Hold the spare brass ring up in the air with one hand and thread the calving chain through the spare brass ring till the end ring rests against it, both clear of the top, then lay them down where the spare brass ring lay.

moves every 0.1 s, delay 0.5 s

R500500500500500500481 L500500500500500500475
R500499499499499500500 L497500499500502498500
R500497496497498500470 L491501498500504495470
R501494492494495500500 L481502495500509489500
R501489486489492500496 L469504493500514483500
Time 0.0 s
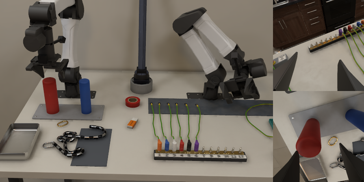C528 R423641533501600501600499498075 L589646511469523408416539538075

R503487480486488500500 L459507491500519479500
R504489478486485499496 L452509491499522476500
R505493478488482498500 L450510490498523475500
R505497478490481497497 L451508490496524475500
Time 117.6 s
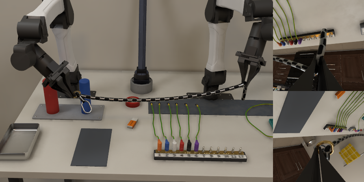C528 R449637487571568483557459572004 L590631495469587460586507449010

hold
hold
hold
hold
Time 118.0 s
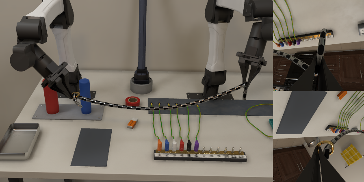C528 R449637487570570483557460571004 L591631495470587461586506449010

hold
hold
hold
hold
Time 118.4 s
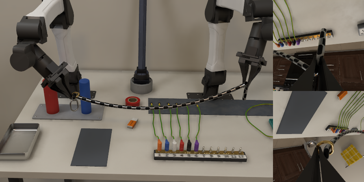C528 R449637487570570483558460571004 L591631495470587461586506449010

hold
hold
hold
hold
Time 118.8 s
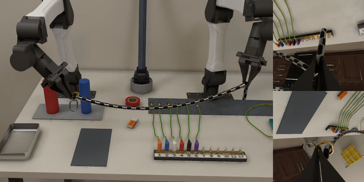C528 R449637487570570483558460571004 L591631495470587461586506449010

hold
hold
hold
hold
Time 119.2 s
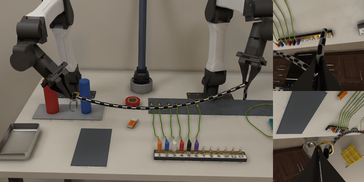C528 R449637487570570483558460571004 L591631495470587461586506449010

hold
hold
hold
hold
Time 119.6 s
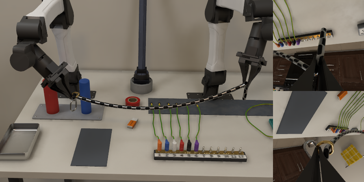C528 R449637487570570483558460571004 L591631495470587461586506449010

hold
hold
hold
hold
